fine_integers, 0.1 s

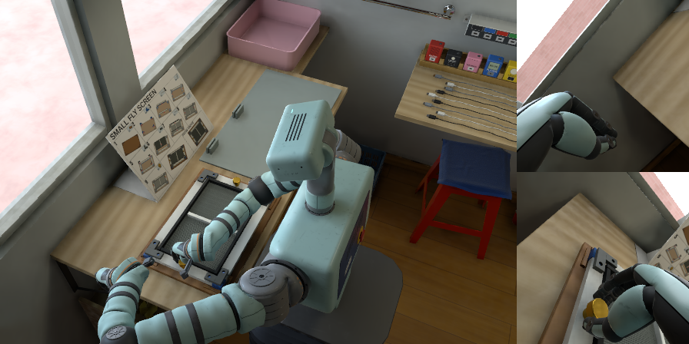R 403 68 58, 1 1 -100, 95 -32 0, 25, tips 13 22 104, 20 58 106, 3 60 106. L 518 252 126, 9 0 -100, -100 1 -9, 0, tips 12 -35 104, 18 -42 106, 4 -41 105. Base. Camera -140 699 1384, 28 -60 -75, -91 -42 0
40263,6819,5799,-25525,-18284,-138,2457,1326,2179,10420,1956,5786,10558,345,6006,10572,51822,25151,12611,-21696,21853,-991,0,1212,-3495,10370,1845,-4218,10556,396,-4091,10524,0,0,0

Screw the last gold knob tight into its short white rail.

40284,6651,5783,-22940,-21451,-110,2426,1309,2106,10415,1803,5707,10554,345,5708,10523,51832,25128,12614,-21691,21849,-973,0,1295,-3876,10278,1810,-4024,10512,402,-3985,10476,8,13,2
